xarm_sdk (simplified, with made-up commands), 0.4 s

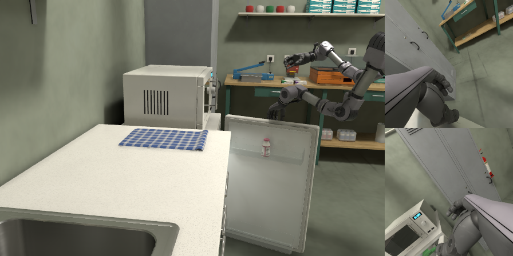R 674 77 1163, -16 93 -34, 99 17 0, 64, tips 15 7 124, 24 86 126, 5 86 125, -14 86 122, -36 87 109. L 564 274 824, 0 0 -100, -96 27 0, 39, tips 15 -19 125, 23 -73 126, 5 -74 126, -13 -74 122, -34 -74 110. Base. Camera -765 1773 1333, 80 -53 -28, -55 -83 2
right.set_servo_cartesian([673.8, 76.7, 1163.5, -179.9, -69.9, 99.5])
right.set_gripper_position(562)
right.move_thumb(14.9, 7.4, 124.2)
right.move_index(24.0, 85.8, 125.6)
right.move_middle(5.0, 86.0, 125.2)
right.move_ring(-14.3, 85.9, 121.6)
right.move_little(-36.4, 86.7, 109.4)
left.set_servo_cartesian([563.5, 273.8, 824.1, -179.8, 0.1, -105.4])
left.set_gripper_position(348)
left.move_thumb(14.6, -18.9, 124.5)
left.move_index(22.8, -72.9, 125.6)
left.move_middle(5.0, -73.5, 125.6)
left.move_ring(-13.2, -73.8, 122.0)
left.move_little(-33.8, -74.4, 109.5)
base.move(0.0, 0.0, 0.0)

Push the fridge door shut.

right.set_servo_cartesian([673.6, 77.0, 1163.4, -179.9, -69.9, 99.4])
right.set_gripper_position(563)
right.move_thumb(15.1, 7.6, 124.2)
right.move_index(24.4, 85.9, 125.6)
right.move_middle(5.0, 86.2, 125.2)
right.move_ring(-14.7, 86.1, 121.7)
right.move_little(-35.9, 86.8, 109.4)
left.set_servo_cartesian([515.7, 345.1, 824.1, -180.0, 0.0, -105.5])
left.set_gripper_position(368)
left.move_thumb(14.2, -17.1, 124.6)
left.move_index(22.9, -72.9, 125.6)
left.move_ring(-13.5, -73.8, 122.0)
left.move_little(-33.4, -74.6, 109.5)
